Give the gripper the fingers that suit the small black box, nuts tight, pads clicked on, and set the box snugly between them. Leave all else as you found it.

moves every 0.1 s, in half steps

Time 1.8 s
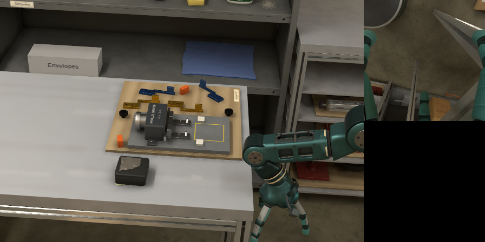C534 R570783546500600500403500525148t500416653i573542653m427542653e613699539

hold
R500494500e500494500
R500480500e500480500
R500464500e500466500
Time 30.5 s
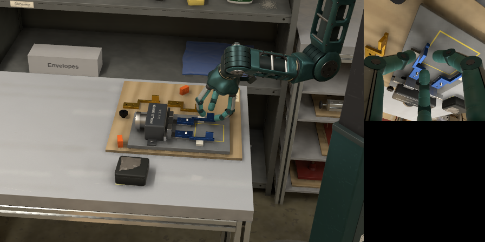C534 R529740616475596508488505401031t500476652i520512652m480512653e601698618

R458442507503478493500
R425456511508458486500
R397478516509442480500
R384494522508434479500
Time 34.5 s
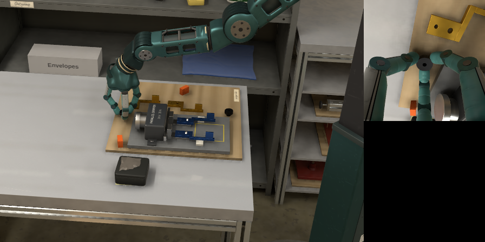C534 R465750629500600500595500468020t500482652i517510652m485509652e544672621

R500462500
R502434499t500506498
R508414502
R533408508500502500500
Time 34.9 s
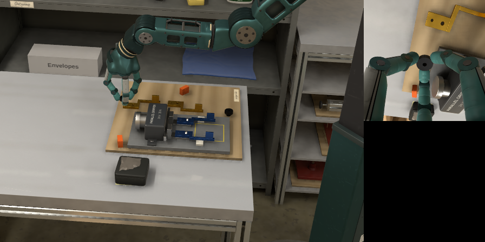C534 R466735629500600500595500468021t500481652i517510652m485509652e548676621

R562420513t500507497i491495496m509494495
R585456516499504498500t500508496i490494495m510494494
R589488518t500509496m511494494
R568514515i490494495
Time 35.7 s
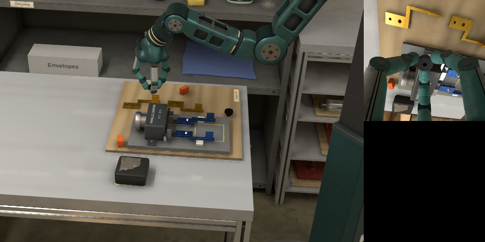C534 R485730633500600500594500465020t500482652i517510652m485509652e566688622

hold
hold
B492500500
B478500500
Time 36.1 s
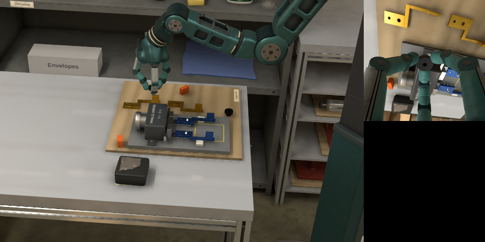C534 R486731631501600500594499465020t500482652i517510652m485509652e566688621

B462500499
B451500498
R510494489 B444500499
B441500499
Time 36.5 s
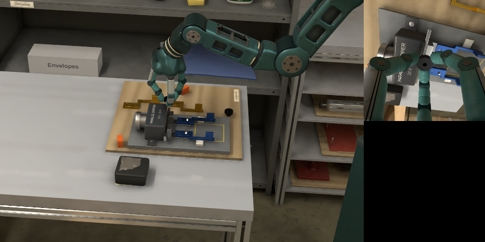C534 R500730614500600500594500465020t500482652i517510652m485509652e578688606

B444500499
B453500499
B466500500
B481500500
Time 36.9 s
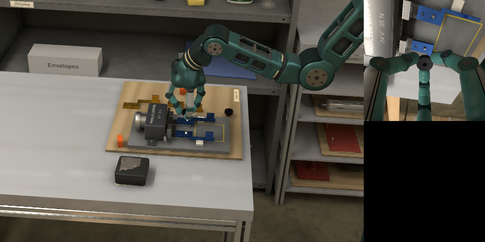C534 R510730600500600501594500465020t500482652i517510652m485509652e590688590

hold
hold
hold
hold
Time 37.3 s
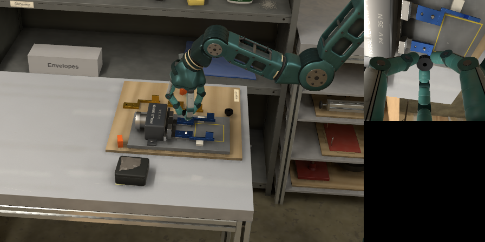C534 R510731600500600500594500465020t500482652i517510652m485509652e591688589

hold
hold
hold
hold
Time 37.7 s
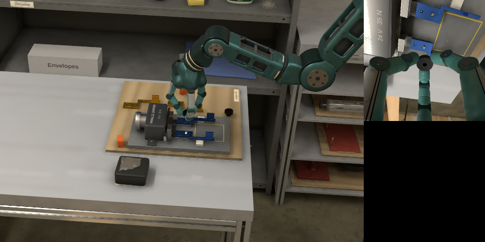C534 R511730599500600500594500465020t500482652i517510652m485509652e591688589

Ri490493495m510494495
hold
hold
R502510499
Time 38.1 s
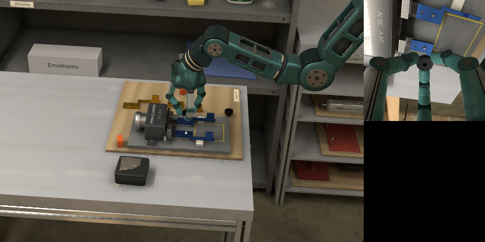C534 R511730599500600500594500465020t500482652i517510652m485509652e591688589

R502522499
R502534499
R500538500
R500534500
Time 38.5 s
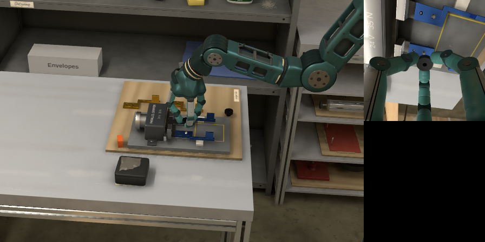C534 R511738599501600500594499465020t500482652i517510652m485509652e592689589

R500524500
R501512497
R502504499
R500500500
Ri490493495
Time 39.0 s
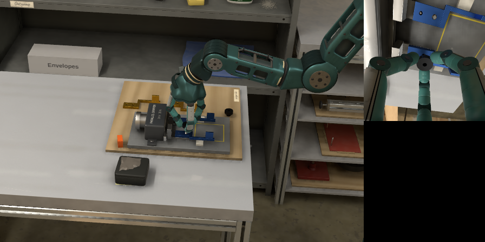C534 R511740599500600500594500465020t500482652i517510652m485509652e593689589

Ri490493495
R499504498498500501500i490493495m510494496
R499508498i490493495
R500510500t500507497i492494496m508495496
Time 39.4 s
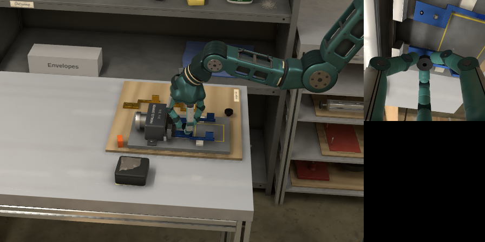C534 R511741599500600500594500465020t500482652i517510652m484509653e593689589

R498508501t500506497i494495497m507496497
R500506500i494495497
R500504500i494495497
Ri494495497
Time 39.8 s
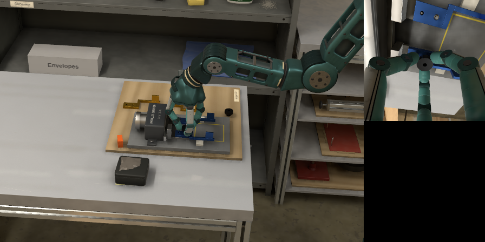C534 R511742599500600500594500465021t500482652i517510652m484509653e593689589

Ri494495497
Ri494495497
Ri494495497
R500500500500502500500i493494497m508495496
R501498502500510500500i493494496
R501498502500524500500t500507497i493494496
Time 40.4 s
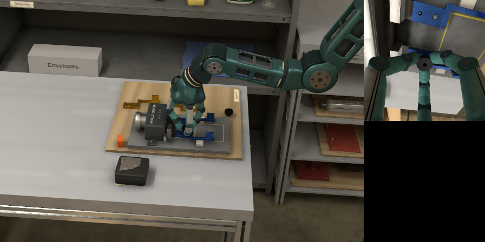C534 R511742599500600499593500463021t500482652i517510652m484509653e593689589

R501498502499558498500i493494496
R501498502498592497500t500508497i492494496m510494495
R501498502498608497500i491493496m510493495
R501498502498612497500t500509496i490493495m512493494
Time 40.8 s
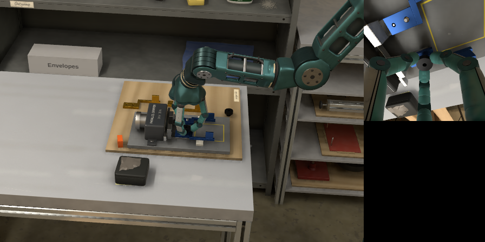C534 R511742599501600497549497413020t500482652i516509652m484509653e586686586

R501498502496612498500t500510495i490493494m512492493
R501498502496614498500i490493494
R501498502496612500500t500509496i490493494m512492493
R502496499496612500500i489492494
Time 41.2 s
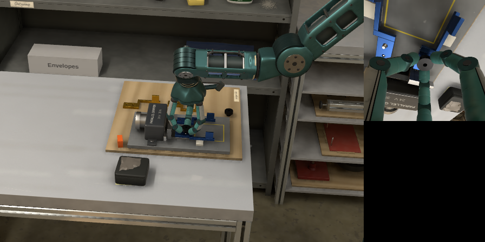C534 R511743599498600494479494402020t500482652i517510652m484509653e574677586

R502496499497612502500i489492494
R502498499498612501500i489492494
R502496499498612501500i489492494
R502496499498612501500i489492494
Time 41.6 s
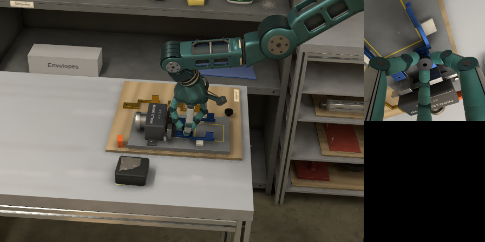C534 R511743599492600498410492457020t500482652i516510652m484509653e564666589

R500496500498612501500i489493494
R500496500498612501500i489493494m512492493
R500498500498612501500
R500496500500612500500
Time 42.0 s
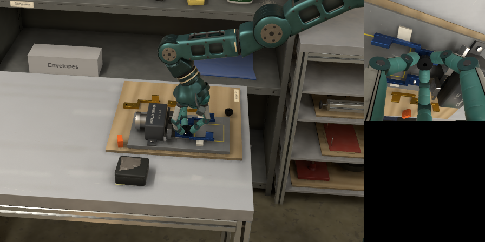C534 R511743599492600504407491536020t500482652i517510652m484509652e561661595

R498496501499612498500
R498498501497612499500
R498498501498612501500
R498498501498612501500
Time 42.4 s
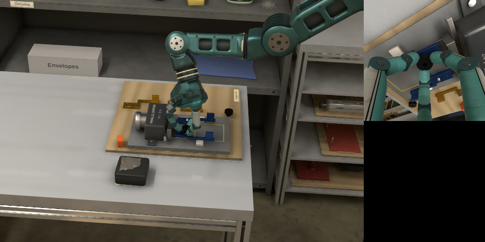C534 R511743599498600507463493593020t500482652i517510652m485509652e567669598

R498498501498612501500i489493495
R499498503497612502500
R499498503498612504500
R499498503499612503500
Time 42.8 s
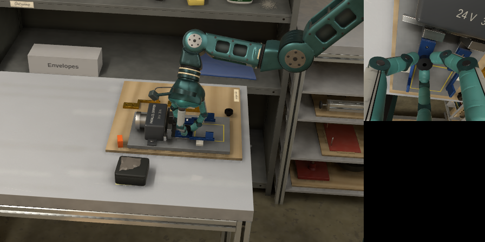C534 R511743599503600505532495594020t500482652i516509652m484509652e579680598

R501498502499614503500i490493494m512492493
R501498502499614503500
R501498502499612503500
R501498502499604503500
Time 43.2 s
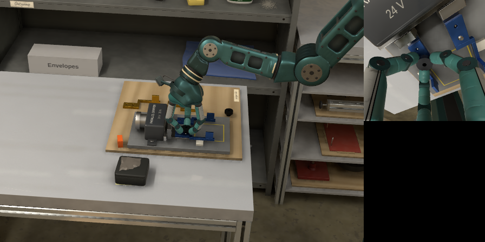C534 R511743599504600501592496540020t500482652i516509652m484509652e590687594

R500498500501566502500i490493495m512492494
Ri490493495m512492494
Ri490493494m512492493
R501498502500500500500i490493494m512491493
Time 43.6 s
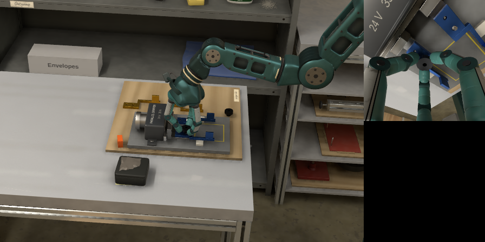C534 R511743599503600500599497512020t500482652i516509652m484509653e591688592

Ri490493494m512491493
R501498502500498500500t500507497i492494496m509493495
R501498502500490500500t500502499i497498499m503498499
R501498502500476500500t500499500i501500500m499500500
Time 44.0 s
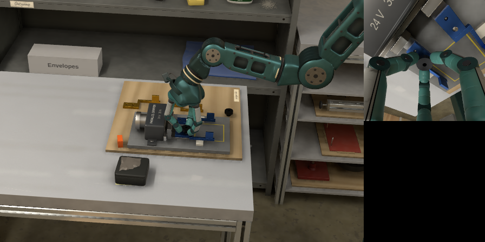C534 R511742599503600500599497517022t500481652i517510652m484509653e591688592

R501498502499442498500t500499500i501501500m499501500
R501498502501408497500t500498500i502501500m499501500
R500498500501390497500t500498500i502501500m498501500
R502500499501386497500t500499499m499501499
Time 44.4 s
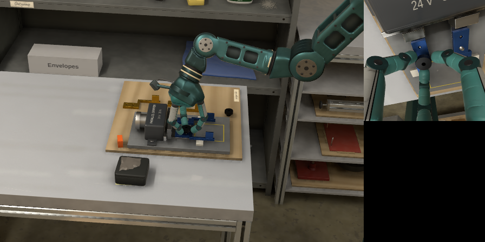C534 R511742599504600504568495574027t500478652i519511652m482511653e586685595

R502500499500386500500
R499500498502388499500
R500498500502388499500m498501500
R500498500502388499500t500499501
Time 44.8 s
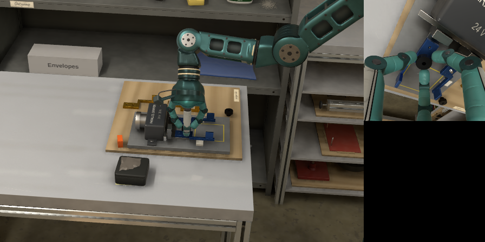C534 R511742599500600507502493600028t500478652i519511652m481511652e575677599

R500498500502388499500
R499498498503388501500i501500500
R502498499501388502500
R502500499500386500500
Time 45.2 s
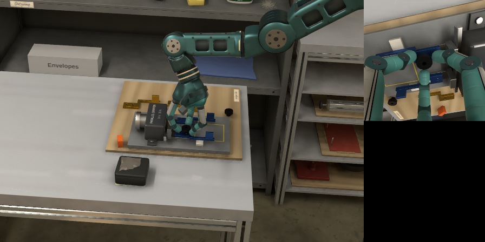C534 R511742599494600506429491570030t500477653i520511652m479512653e565666597

R500498500502388499500
R500498500500388500500
R500500500500388500500
R500500500502388499500
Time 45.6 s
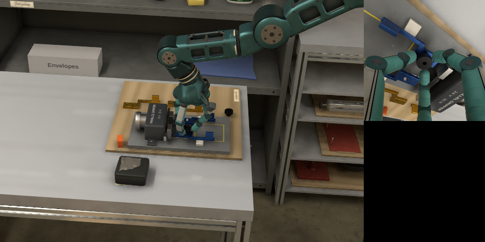C534 R511742599491600499402491485030t500477653i520512652m479512653e560661593

R500500500502388499500
R500500500502388499500
R499500498502388499500
R499500498502388499500
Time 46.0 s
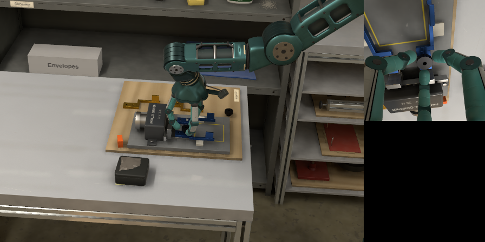C534 R511742599496600494443492418030t500477653i520512652m479512653e567670588

R500500500503388501500
R502502499504386500500
R502502499504386500500
R502500499503388501500
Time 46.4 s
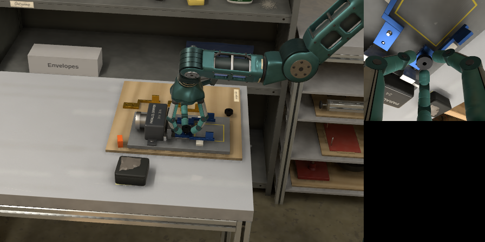C534 R511742599501600495522495403030t500477653i520512652m479512653e578680586

R502500499502388503500
R500500500502388503500
R501502502501388502500
R501502502501396502500
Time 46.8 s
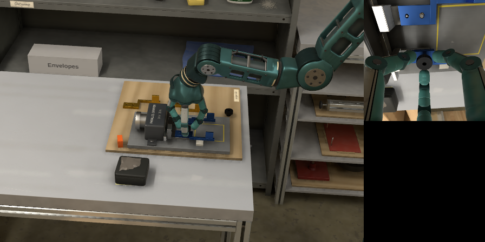C534 R511742599503600498586496449030t500477653i520512652m479512653e589687588

R500502500499434503500
R498500501499474503500
R501500502
hold
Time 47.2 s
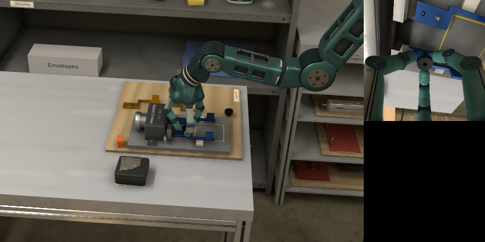C534 R511742599502600499595497468030t500477653i520512652m479512653e591689589

Rt500503500i498499500m503499500
R500500500499502498500t500505500i496498500m504497500
R500500500499506498500t500505500
R500500500500510500500t500505500i496498500m505497500
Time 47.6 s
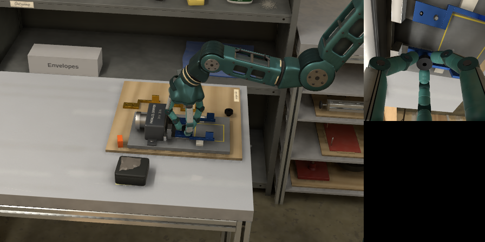C534 R511742599503600498594497466024t500481653i518510653m482510653e591688589

R500500500500518500500t500501499i499499499m501499499
R502500499499554498500t500505498i494497497m506497497
R502502499499590498500t500508496i490494495m510494495
R500500500501610497500t500511495i488493494m513493494
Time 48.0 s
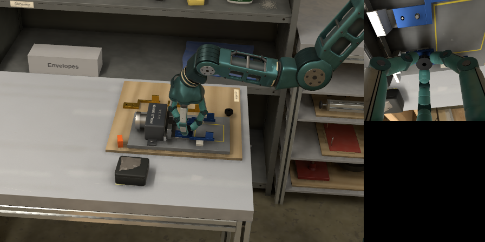C534 R511742599502600496568495427021t500481653i516509652m484509652e588687588

R500500500501614497500
R500500500499612498500
R500498500497612499500m511493494
R500498500497614499500
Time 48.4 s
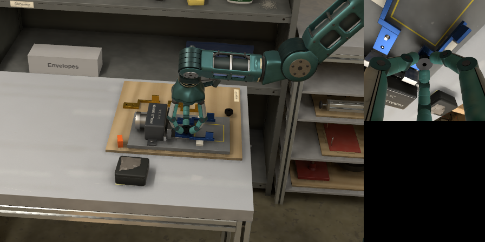C534 R511742599499600494492494401020t500482652i516509652m484509652e577680586

R500500500497612499500
R500498500498612501500
R500498500498612501500
R500498500498612501500
